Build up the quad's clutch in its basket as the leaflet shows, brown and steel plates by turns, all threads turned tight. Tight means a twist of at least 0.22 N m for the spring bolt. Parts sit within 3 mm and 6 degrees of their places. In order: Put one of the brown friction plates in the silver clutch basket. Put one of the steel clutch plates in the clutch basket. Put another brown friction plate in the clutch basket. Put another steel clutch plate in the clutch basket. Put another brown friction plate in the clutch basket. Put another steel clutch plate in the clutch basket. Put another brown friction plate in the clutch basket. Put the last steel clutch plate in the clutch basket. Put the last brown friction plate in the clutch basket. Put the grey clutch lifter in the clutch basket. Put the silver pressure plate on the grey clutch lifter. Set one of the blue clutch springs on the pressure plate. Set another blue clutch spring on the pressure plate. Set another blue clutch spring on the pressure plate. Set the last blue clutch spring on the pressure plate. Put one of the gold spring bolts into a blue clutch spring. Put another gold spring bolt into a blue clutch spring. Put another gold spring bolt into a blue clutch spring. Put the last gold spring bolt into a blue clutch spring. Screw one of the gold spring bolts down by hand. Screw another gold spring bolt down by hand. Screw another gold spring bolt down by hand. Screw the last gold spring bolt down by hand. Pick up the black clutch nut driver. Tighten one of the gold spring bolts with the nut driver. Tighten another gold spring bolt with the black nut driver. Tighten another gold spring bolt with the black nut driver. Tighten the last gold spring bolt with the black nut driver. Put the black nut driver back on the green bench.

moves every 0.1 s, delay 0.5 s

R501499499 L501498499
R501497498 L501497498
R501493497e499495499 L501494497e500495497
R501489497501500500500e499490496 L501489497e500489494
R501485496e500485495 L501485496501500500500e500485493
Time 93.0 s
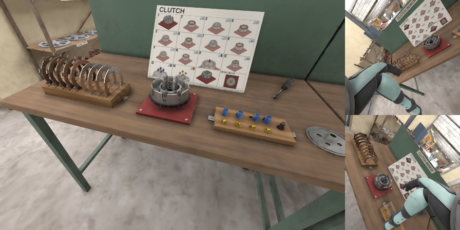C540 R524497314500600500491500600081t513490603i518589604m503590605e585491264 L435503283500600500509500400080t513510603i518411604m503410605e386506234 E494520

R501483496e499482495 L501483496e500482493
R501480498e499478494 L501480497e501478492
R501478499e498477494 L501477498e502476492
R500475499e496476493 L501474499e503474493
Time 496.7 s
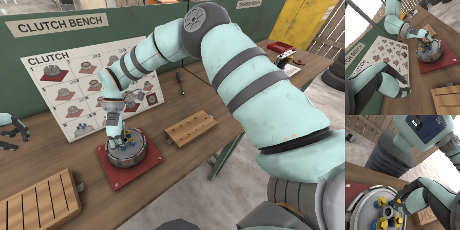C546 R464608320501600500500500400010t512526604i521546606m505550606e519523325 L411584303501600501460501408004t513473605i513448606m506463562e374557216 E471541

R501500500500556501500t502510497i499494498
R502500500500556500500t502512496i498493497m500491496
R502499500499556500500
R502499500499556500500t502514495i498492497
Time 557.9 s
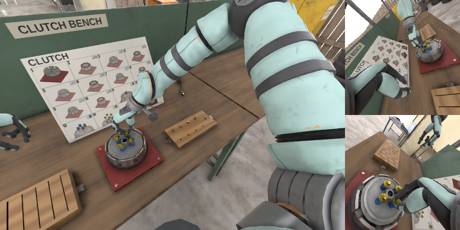C545 R465609333500600499400500491007t510529604i520547605m506550606e538513326 L410585303501600500460501408004t513473605i513448606m506463562e373557216 E471541

R502500498500555499500t504515495i499494497e475515497
R502500498500547499500
R502500498500537499500t503516494i499493497
R502500497500522499500t505517494m499490495
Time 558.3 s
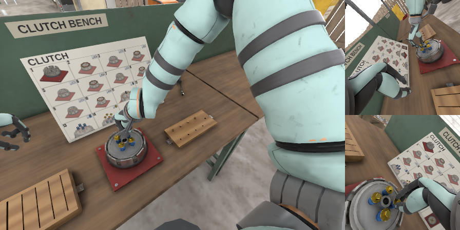C545 R465608334499600500426500568007t510528604i520546605m506550606e524504316 L410584303501600500460501408004t513473605i513448606m506463562e373557216 E471541

R502500498500509500500
Rt508517494i497492497m499488495
hold
Rt507514495i498493497m499490495
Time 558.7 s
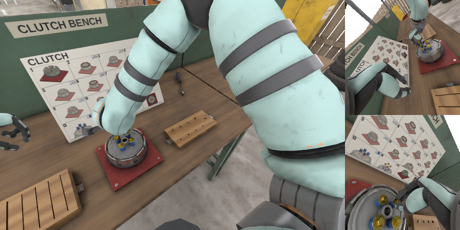C546 R465608334499600500495500600006t510529604i520546605m506550606e514507313 L410584303501600500460501408004t513473605i513448606m506463562e373557216 E471541

Rt503506498i500497498m500496498
Rt500499500i501500500m500501500
Rt500499500i500501500
Rt500498500i500502500m500502500
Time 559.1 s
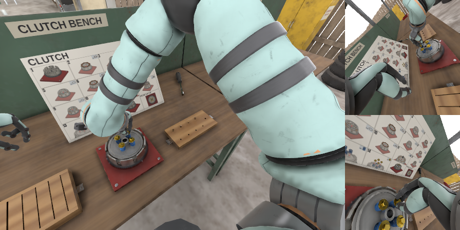C546 R465609334500600500515500599005t508531603i521546605m505550606e510508310 L410584303501600500460501408004t513473605i513448606m506463562e373557216 E471541

Rt500498500i500503500m500503500
Rt500496500i500504500m500505500
Ri501504500
Ri501504500
Ri500502500
R502497499t502500501i499502501m500499500
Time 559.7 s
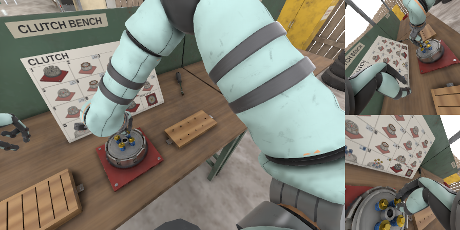C545 R465609334500600500515500599008t508529603i521547605m505552606e510508310 L410584303501600500460501408004t513473605i513448606m506463562e373557216 E471541

R503489500500498500500t504500501
R505479503500495500500t504500501
R511473508500490500500i500501500
R518472514500483500500t502499500i500501500e543488516
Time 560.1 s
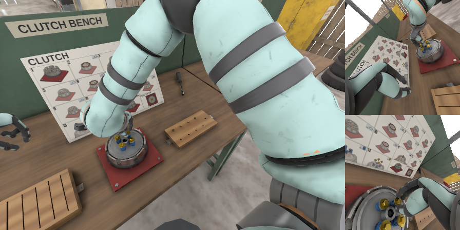C546 R465609333500600500515500599016t508525603i521552605m505556606e510508310 L411585303501600500460501408004t513473605i513448606m506463562e373557216 E471541

R525475522500478500500m500499500e562499528
R532480529500476500500e573509531
R536486533500475500500e578519527
R537491534500476500500e576524519
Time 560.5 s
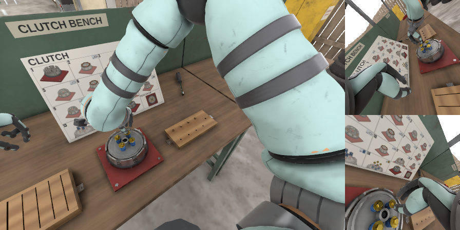C545 R467603335500600500510500600016t511525604i520553606m505555606e514505310 L411585303501600500460501408004t513473605i513448606m506463562e374557216 E471541

R538495535500477500500e565523508
R538497534500478500500e557522501
R538500534500479500500e550525499
R538502534500479500500e539522497
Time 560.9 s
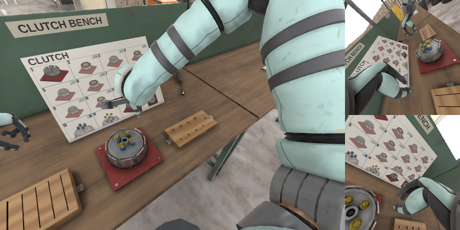C546 R478593345500600500476500597017t512524604i520554605m505554606e539503320 L411584303501600500460501408004t513473605i513448606m506463562e373557216 E471541

R537504535501480499500e529518496
R537506535501481499500e520520499
R537507534501481500500e516523501
R536509533501482500500
